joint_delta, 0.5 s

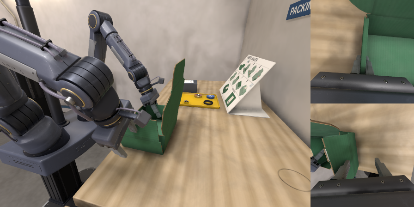R joints 5 23 0 90 9 67 -6, 481 -194 100, 2 47 -88, -3 -88 -47, 68. L joints -46 28 -34 116 -29 20 37, 484 120 31, 46 -1 -89, -3 -100 0, 9. Torso joints 430. Base. Camera 664 -503 359, -28 88 -38, 95 30 -2

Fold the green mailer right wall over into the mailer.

R305529473477306521749501 L512508507501505494496496 T499 B500500500
